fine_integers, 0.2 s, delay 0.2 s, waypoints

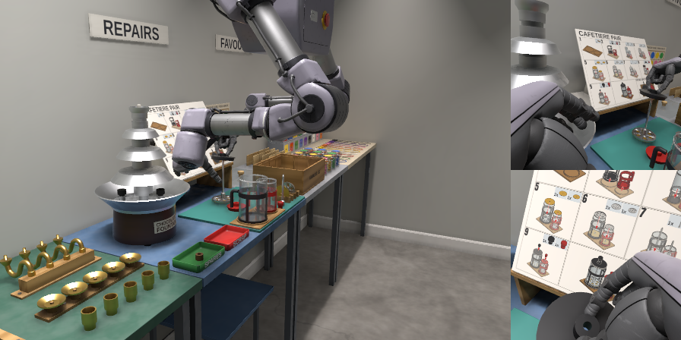R 380 -328 208, -6 46 -89, 100 9 -2, 10, tips 17 29 124, 22 64 125, 5 45 64, -12 42 57, -28 39 52. L 200 83 241, -6 -73 -68, -92 31 -25, 96, tips 15 11 123, 26 -103 125, 5 -104 125, -16 -104 122, -40 -101 104. Base. Camera -425 1047 513, 42 -88 -23, -90 -44 1
37951,-32836,20823,-18552,-20184,-4269,995,1711,2931,12447,2197,6393,12519,500,4460,6398,-1168,4207,5702,-2755,3932,5208,20009,8255,24125,13481,-21113,8702,9600,1513,1081,12342,2563,-10265,12538,500,-10421,12529,-1592,-10417,12175,-3957,-10130,10355,0,0,0

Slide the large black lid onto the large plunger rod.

37859,-33104,19623,-18520,-20169,-4318,0,1857,3565,12275,2096,5785,12337,500,4475,6399,-1152,4162,5638,-2756,3985,5198,20025,8241,24027,13516,-21142,8600,9600,1515,1093,12413,2582,-10439,12546,500,-10441,12527,-1602,-10430,12172,-3934,-10127,10412,7,45,0
